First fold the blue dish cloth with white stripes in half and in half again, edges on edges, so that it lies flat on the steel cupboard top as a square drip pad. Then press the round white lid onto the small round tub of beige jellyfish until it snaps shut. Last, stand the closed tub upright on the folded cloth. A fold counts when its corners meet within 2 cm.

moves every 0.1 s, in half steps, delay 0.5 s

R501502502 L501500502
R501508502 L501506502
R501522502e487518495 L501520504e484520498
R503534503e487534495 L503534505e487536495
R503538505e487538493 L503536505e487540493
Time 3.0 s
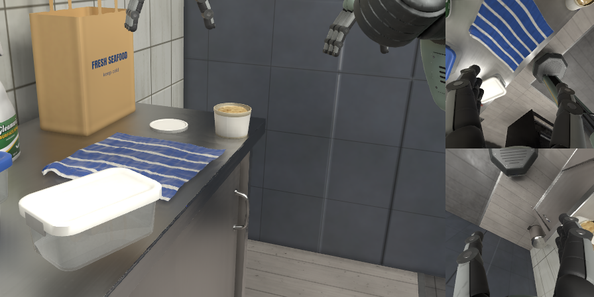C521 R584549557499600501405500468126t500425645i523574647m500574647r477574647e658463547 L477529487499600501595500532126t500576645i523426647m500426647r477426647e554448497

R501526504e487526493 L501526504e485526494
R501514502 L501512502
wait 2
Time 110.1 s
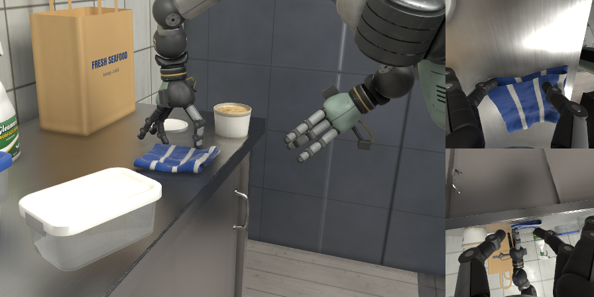C521 R542591504423562515475492403050t500466645i523603629m500533647r477603629e650568549 L477603531511599495585488449088t500552645i523397629m500447646r477397629e533492517

L501500502500500500500m500507503
L501492502m500510503
L501480502499500498500m500511503
L499466506500498500500m500509502
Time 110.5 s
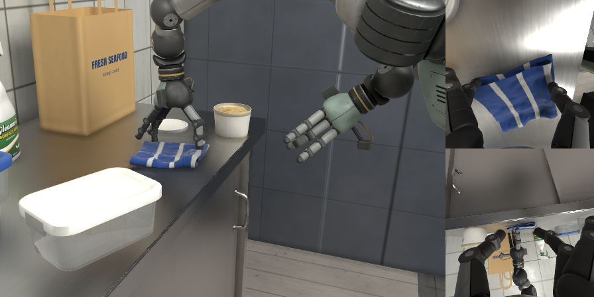C521 R542592504423562515475492403050t500466645i523603629m500533647r477603629e650568549 L477604531511599494585487450118t500560645i523397629m500425643r477397629e532492516

L494458509502494507500m500506501
L494460509502492509500
L493466511502494507500
L494478509502496507500
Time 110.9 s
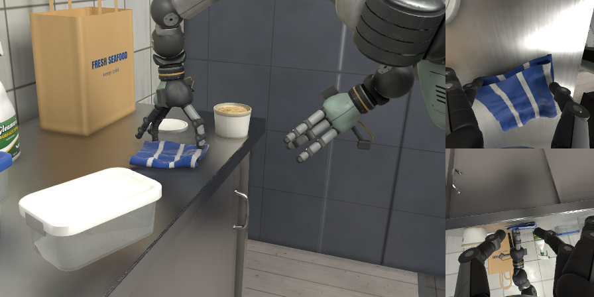C521 R542592504423562515475492403050t500466645i523603629m500533647r477603629e650568549 L477602531511599494585488450113t500562645i523397629m500432646r477397629e533491516

L497492505
hold
hold
L500504502
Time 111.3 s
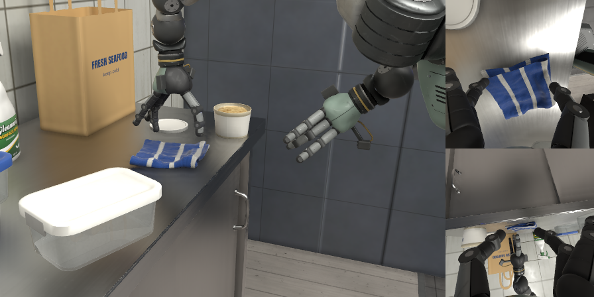C521 R542591504423562515475492403050t500466645i523603629m500533647r477603629e650568549 L475594532507600496588492453106t500562645i523397629m500439647r477397629e536486515

L495508497499500498500
L485514492498500493500
L478522488496500493500
L473524485496500493500
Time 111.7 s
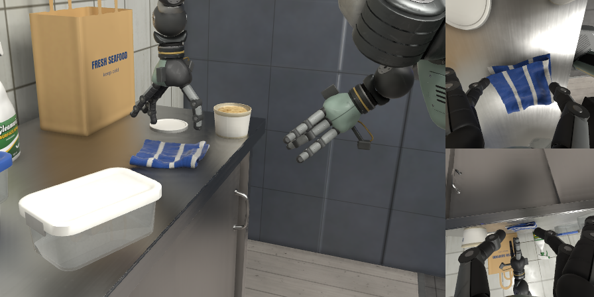C521 R542592504423562515475492403050t500466645i523603629m500533647r477603629e650568549 L474592532505600497589494454106t500562645i523397629m500439647r477397629e537485515

L476522488498500493500
L482516491498500493500
L493510496
L500504500
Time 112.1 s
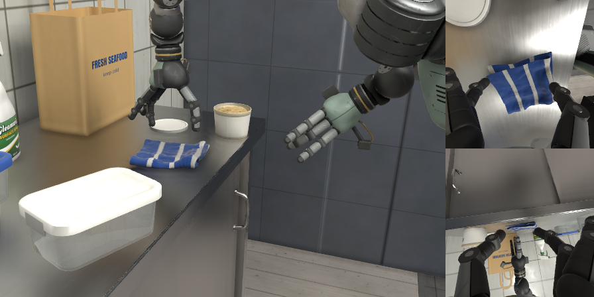C521 R542591504423562515475492403050t500466645i523603629m500533647r477603629e650568549 L472593531508600496588491454106t500562645i523397629m500439647r477397629e531488514

hold
hold
L507504504e491500494
L513508507
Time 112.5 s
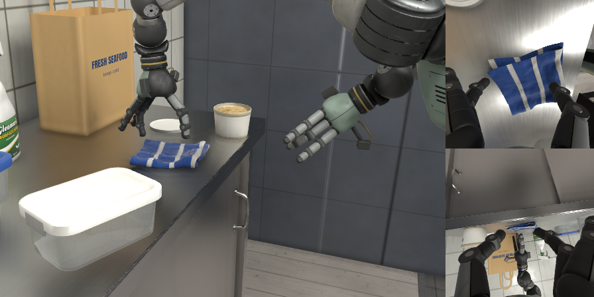C521 R542592504423562515475492403050t500466645i523603629m500533647r477603629e650568549 L467598528513599494588485455106t500562645i523397629m500439647r477397629e524491511

L515512508
L513516507500498502500
L509518506
L505518503
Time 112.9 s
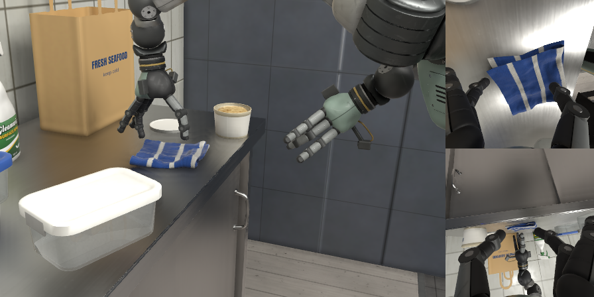C521 R542592504423562515475492403050t500466645i523603629m500533647r477603629e650568549 L467598528513599494588486454106t500562645i523397629m500439647r477397629e524491511

L502512500
hold
hold
hold
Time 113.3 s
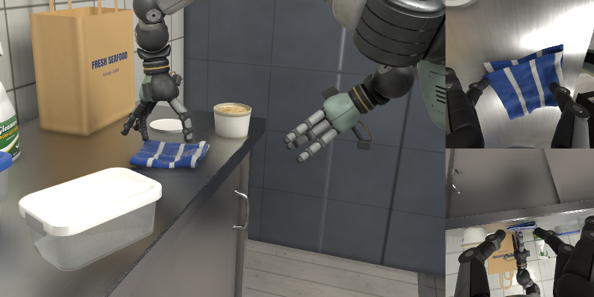C521 R542592504423562515475492403050t500466645i523603629m500533647r477603629e650568549 L470601529512599494588486455106t500562645i523397629m500439647r477397629e526492513

hold
L501502502
L501504502
hold
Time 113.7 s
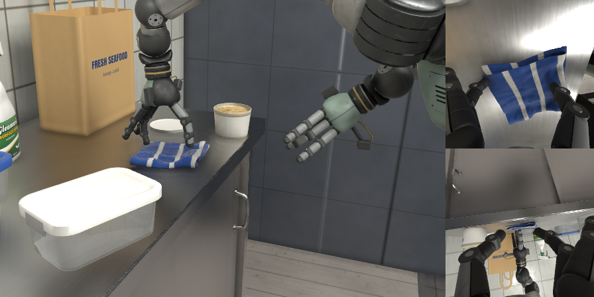C521 R542592504423562515475492403050t500466645i523603629m500533647r477603629e650568549 L470602529512599494588486455106t500562645i523397629m500439647r477397629e526493513

L501504502
hold
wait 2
L503502505
L502502507m500500499
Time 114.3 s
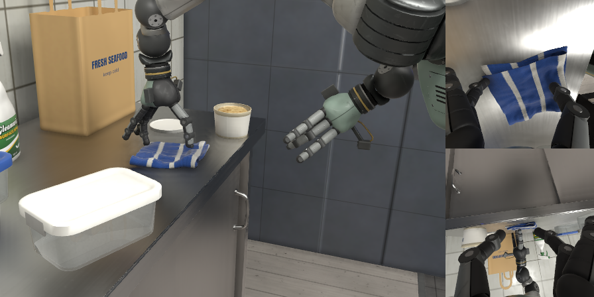C521 R542592504423562515475492403050t500466645i523603629m500533647r477603629e650568549 L470603529512599494588486455105t500562645i523397629m500439647r477397629e526493513

L504502509
L503504511
L505502514
L505502514
L503502511
L504504509
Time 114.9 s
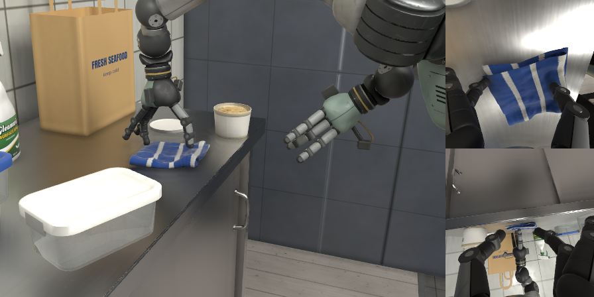C521 R542592504423562515475492403050t500466645i523603629m500533647r477603629e650568549 L470603530512599494588486455105t500562645i523397629m500440646r477397629e526493513

L502504507m500500501
L503502505
hold
hold
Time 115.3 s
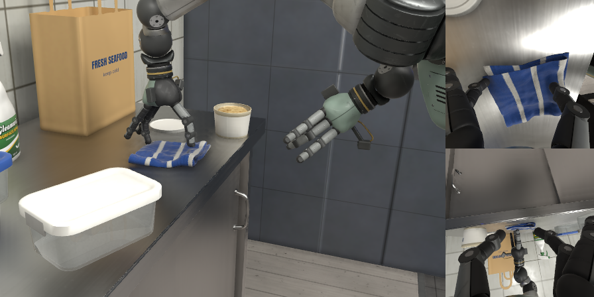C521 R542592504423562515475492403050t500466645i523603629m500533647r477603629e650568549 L471603532512599494588486455105t500562645i523397629m500440646r477397629e526494514

hold
L501488502t500497500m500503500
L501474502t500493500m500507500
L499472504498490500500t500490500m500510500
L497478505496480501500t500490500m500511500
L494486507496476501500m500511500
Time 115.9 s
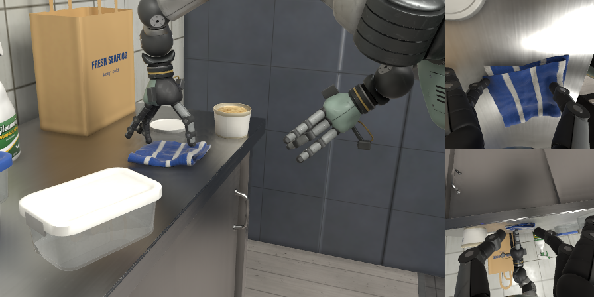C521 R542592504423562515475492403050t500466645i523603629m500533647r477603629e650568549 L471603533512599494588487455105t500562645i523397629m500440647r477397629e526494514

L494494507494472501500t500494500m500511500e478512490
L494500509494472501500t500494500m500511500
L494502507493472502500t500493500m500512500
L494502507495472503500t500492500m500512500
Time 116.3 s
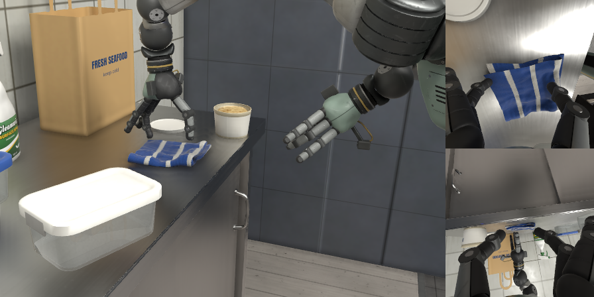C521 R542592504423562515475492403050t500466645i523603629m500533647r477603629e650568549 L470598533512599494591486460090t500555645i523397629m500447647r477397629e526491512

L494502507495472503500t500491500m500512500e479514493
L494502507495472503500t500492500m500512500e479518495
L494504507493470502500t500491500m500512500e477518492
L494504509495472503500t500490500m500505500e475520492
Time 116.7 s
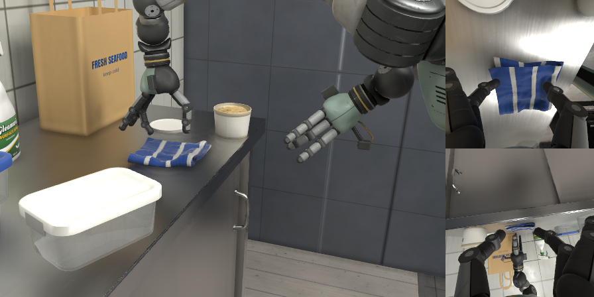C521 R542592504423562515475492403050t500466645i523603629m500533647r477603629e649568549 L469597534513599492597485480070t500548645i523397629m500461647r477397629e523491511

L494502507495472503500t500488500m500505500e476516490
L494502507493472502500t500488500e476514488
L494502507493472502500m500501500e476520490
L495502505495472503500t500496499i500501501m500507498r500501501
